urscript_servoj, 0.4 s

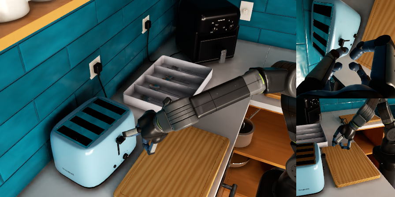R joints 20 22 70 90 117 -72 100, 555 210 213, 64 -23 -74, -55 53 -64, 7, tips 0 0 146, 23 0 109, 0 23 108, -23 0 108. Camera 199 868 929, 35 -71 -61, -90 -44 0
servoj([0.3467, 0.3899, 1.2291, 1.5685, 2.0359, -1.2615, 1.7390])
rq_move(243)
set_thumb([0.000, 0.000, 0.146])
set_index([0.023, 0.000, 0.109])
set_middle([0.000, 0.023, 0.108])
set_ring([-0.023, 0.000, 0.108])

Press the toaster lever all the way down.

servoj([0.2746, 0.3799, 1.1312, 1.6314, 1.8967, -1.1264, 1.6032])
rq_move(242)
set_thumb([0.000, 0.000, 0.147])
